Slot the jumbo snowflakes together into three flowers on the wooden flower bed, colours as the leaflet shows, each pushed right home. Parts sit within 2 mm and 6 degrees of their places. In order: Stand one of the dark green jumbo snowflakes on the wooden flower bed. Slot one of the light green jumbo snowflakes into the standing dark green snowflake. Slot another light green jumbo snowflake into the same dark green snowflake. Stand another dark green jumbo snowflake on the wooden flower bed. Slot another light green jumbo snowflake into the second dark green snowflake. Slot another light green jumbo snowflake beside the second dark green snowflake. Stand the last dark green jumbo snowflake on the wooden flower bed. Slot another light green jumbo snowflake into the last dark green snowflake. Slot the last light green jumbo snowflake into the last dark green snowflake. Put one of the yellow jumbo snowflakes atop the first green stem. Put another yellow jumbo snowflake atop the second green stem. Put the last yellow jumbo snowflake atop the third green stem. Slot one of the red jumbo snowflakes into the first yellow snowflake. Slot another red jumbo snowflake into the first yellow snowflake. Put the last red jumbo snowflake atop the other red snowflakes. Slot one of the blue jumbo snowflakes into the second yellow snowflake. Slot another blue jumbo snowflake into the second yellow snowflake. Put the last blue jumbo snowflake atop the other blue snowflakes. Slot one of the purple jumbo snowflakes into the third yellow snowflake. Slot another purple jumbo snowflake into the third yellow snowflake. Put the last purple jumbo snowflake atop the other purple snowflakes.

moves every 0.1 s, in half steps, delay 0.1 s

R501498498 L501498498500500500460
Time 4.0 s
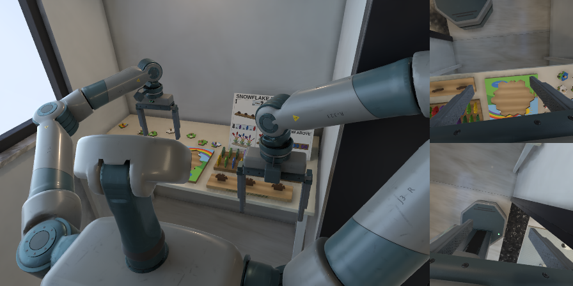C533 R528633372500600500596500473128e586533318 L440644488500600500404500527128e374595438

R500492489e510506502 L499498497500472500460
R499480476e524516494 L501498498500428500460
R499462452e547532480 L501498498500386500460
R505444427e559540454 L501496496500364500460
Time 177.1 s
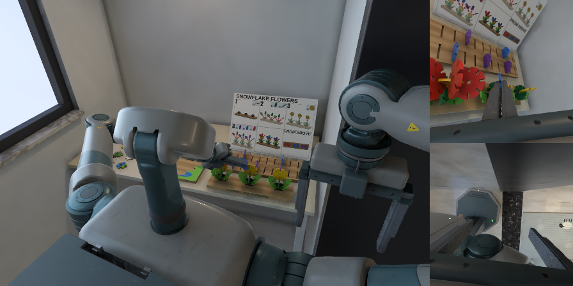C533 R552610336500600500590500456128e607558274 L522679484574556537566428478004e390623470

L499504497
L496500499499500502514
L494498500499500502509
L496498499
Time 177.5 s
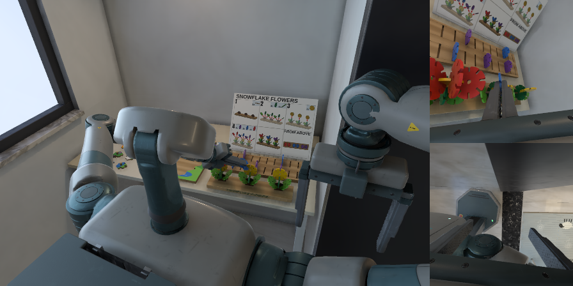C533 R552610336500600500590500456128e607558274 L521679484573557537566428478011e390623470

hold
hold
hold
L494494500
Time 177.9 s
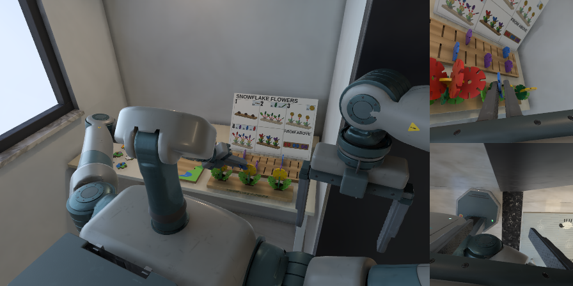C533 R552610336500600500590500456128e607558274 L521679483573557537567429478013e390622470

L481478505e481474493
L463458511
L442434522
L436418531501500503500
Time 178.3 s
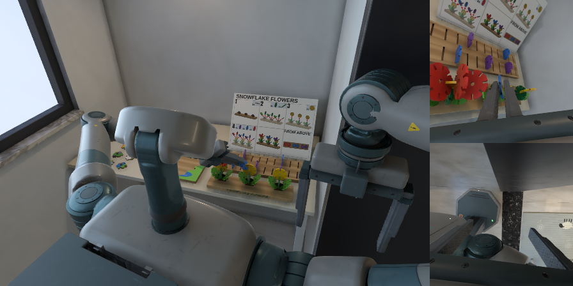C533 R552610336500600500590500456128e607558274 L518676485573557537567429478013e387619469

L471426547504500512500e490412487
L522444558508500524500e562402512
L573474561509500536500e629404532
L601500559512500541500e671418535
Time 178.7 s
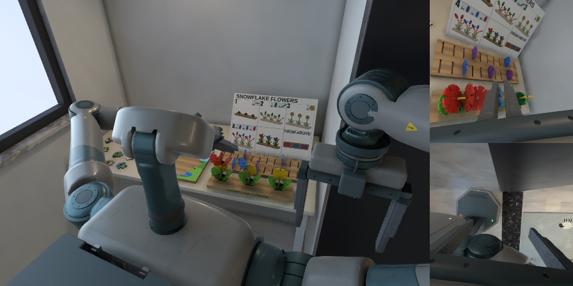C533 R551610336500600500590500456128e607558274 L515665492569561538572434477013e383607466

L613516551514500542500e688436529
L615526545514500542500e697448518
L617530542514500540500e704462505
L617534542515500543500
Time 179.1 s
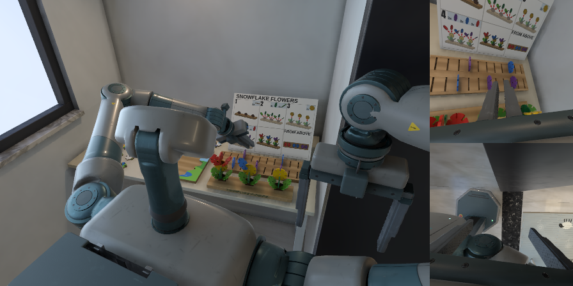C533 R552610336500600500590500456128e607557274 L532668501553573542585454473013e411595471

L615540541516498541500
L613544540516498541510
L611552541514498540500
L607556540514500540500
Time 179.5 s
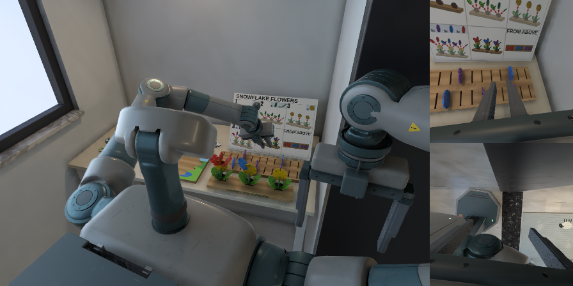C533 R552610336500600500590500456128e607557274 L551674509535580549593477470023e443593469

L596566540512500535500
L580574536511500528500
L555574530508500518500
L532564521
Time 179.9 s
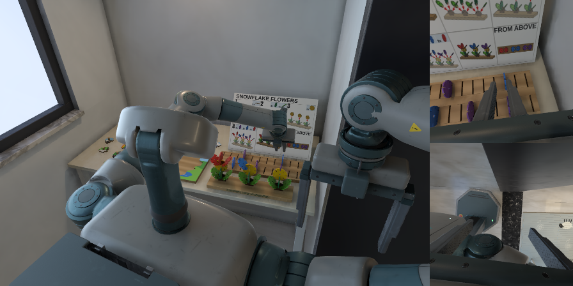C533 R552610336500600500590500456128e607557274 L567685515519583553595497469023e471602462

L514546514
L503530508
L500516504
hold
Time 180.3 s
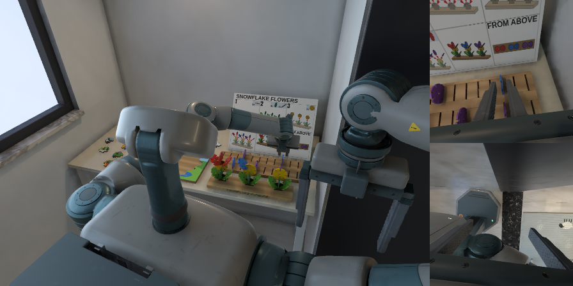C533 R552610336500600500590500456128e607557274 L570692517517582554595500469023e480611458

hold
hold
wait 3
L496498500
L494496500
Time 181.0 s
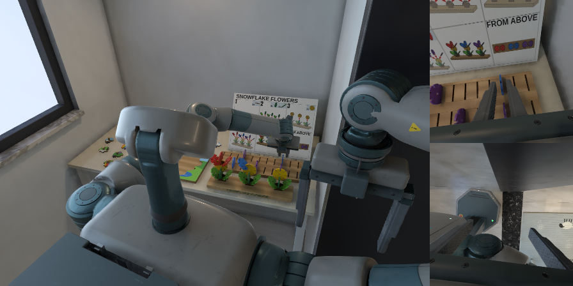C533 R552610336500600500590500456128e607557274 L570693518518582555595500469023e480612458

hold
hold
hold
L498498499
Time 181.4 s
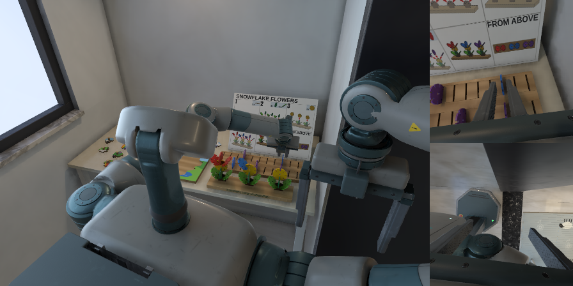C533 R552610336500600500590500456128e607557274 L570693518518582555595500469023e480611458

hold
L498502499
L500520504
L501540509
L503554514
L503554514
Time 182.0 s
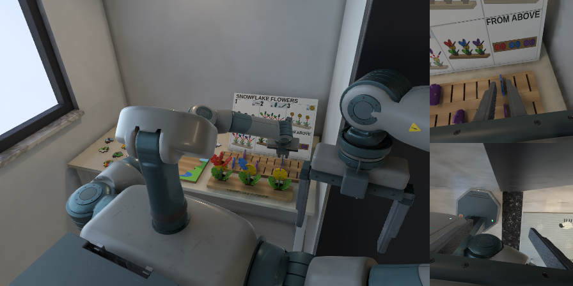C533 R552610336500600500590500456128e607557274 L570697519517582555595500469023e481614458

L500540511
L498524506
hold
L498502499
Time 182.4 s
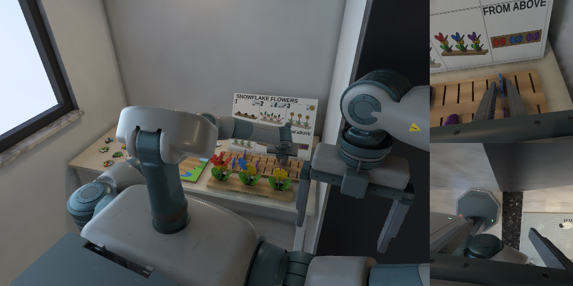C533 R552610336500600500590500456128e607557274 L571704521517582555595500469023e483620457

hold
L498500499500500500478
L498498499
hold
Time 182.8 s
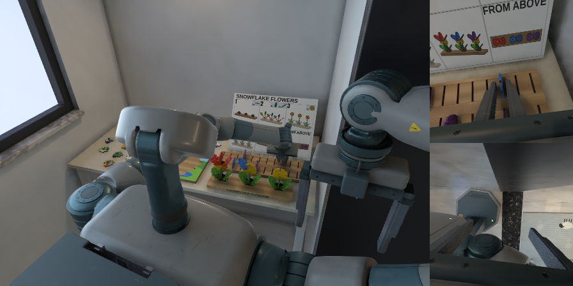C533 R552610336500600500590500456128e607557274 L571704521517582555595500469006e483621457

hold
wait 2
Re505502504 L498480499e503486497
L495460496
L488432482503500508500
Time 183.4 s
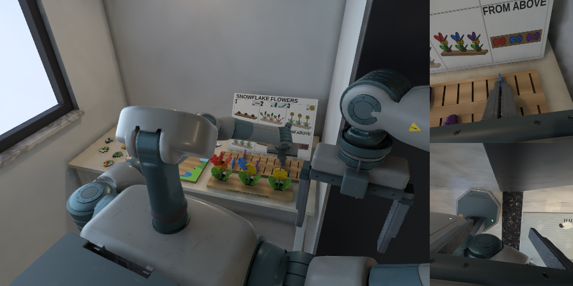C533 R552610336500600500590500456128e607557274 L571703521517582555595500469004e483620457

L474414462505500519500
L451418440509500532500
L428430422510500540500
L407450414510498545500
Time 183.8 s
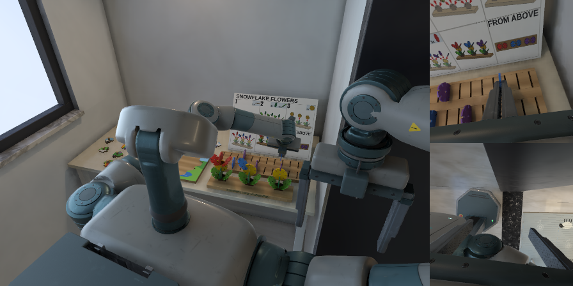C533 R552610336500600500590500456128e607557274 L567691515509581557594511469004e482609457

L394462413512498546500
L390468414512498546500e506432479
L393468411514498546500e513438473
L404460406513498548500e525446465
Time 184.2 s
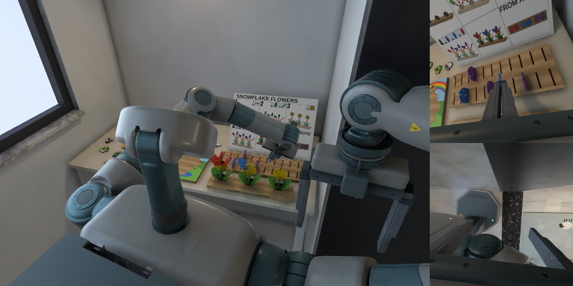C533 R552610336500600500590500456128e607557274 L551685501491577563589535470004e481597455

L421452400514498546500e532472468
L455438403514498546500e549484457
L485432408514498542500
L503440426511498537500
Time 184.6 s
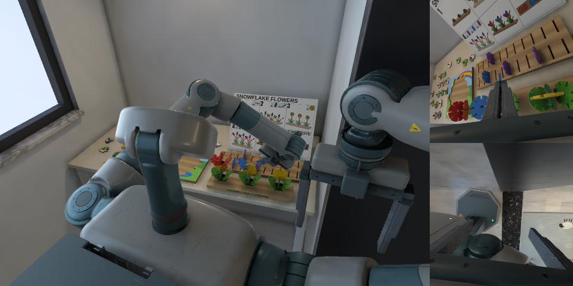C533 R552610336500600500590500456128e607557274 L540677486473567569577558474004e484589450

L509458443511498528500
L501480470
L490500487503500508500
L485508500
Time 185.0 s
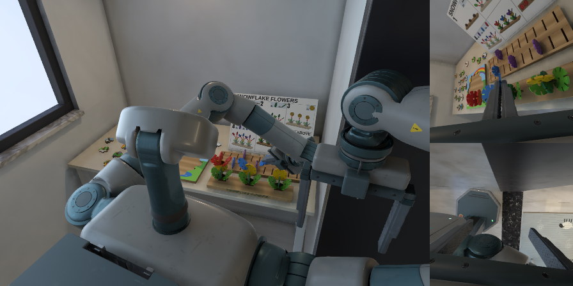C533 R552610336500600500590500456128e607557274 L541671477463559572568570478004e494588442

L486510503
L490506503
hold
L496500499
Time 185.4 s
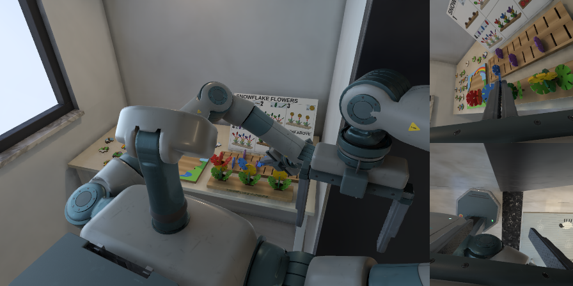C533 R552610336500600500590500456128e607557274 L540673478462558572567571478004e493589442

hold
hold
L488502502
L480508503
L474514507
